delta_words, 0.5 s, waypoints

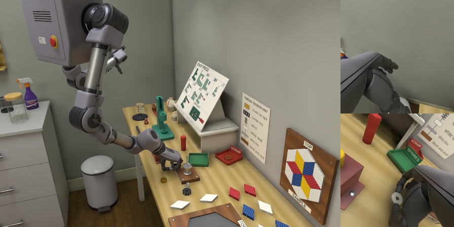R -24 780 1141, 0 100 0, 96 0 28, 11, tips 16 27 107, 22 63 109, 5 43 72, -11 40 64, -27 37 57. L -385 479 1853, 20 92 33, 78 5 -62, 96, tips 15 12 123, 26 -105 124, 5 -106 125, -16 -106 122, -40 -102 103. Camera 779, -2 40 92, 100 4 0

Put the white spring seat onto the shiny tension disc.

R right 5 up 49 near 5 close 11t500507499i499493498m500500494r500501494l500500496 L right 0
